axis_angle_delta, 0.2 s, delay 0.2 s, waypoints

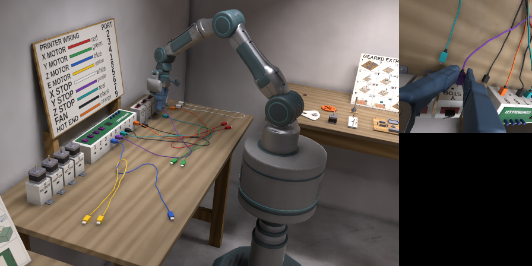R 627 -110 908, 0 20 -98, -1 98 20, 14. Base. Camera -139 1629 1701, 27 -86 -43, -94 -34 7

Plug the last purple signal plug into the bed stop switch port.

position: 1.3 -0.8 -2.0; rotation: -0.88 -0.47 0.00 0.4; gripper: 0.0
base: 0.0 0.0 0.0
